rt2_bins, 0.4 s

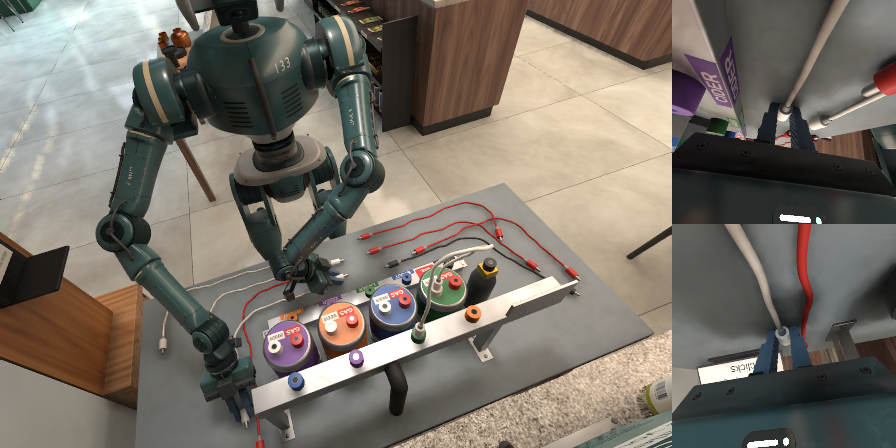R 622 -260 16, 61 2 -79, -2 100 1, 17. L 360 55 16, -7 62 -78, -99 -12 0, 18. Base. Camera 868 -19 868, -63 12 -76, 30 95 -10

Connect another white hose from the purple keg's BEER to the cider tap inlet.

0 129 129 128 128 128 128 255 128 128 128 128 128 128 255 128 128 128
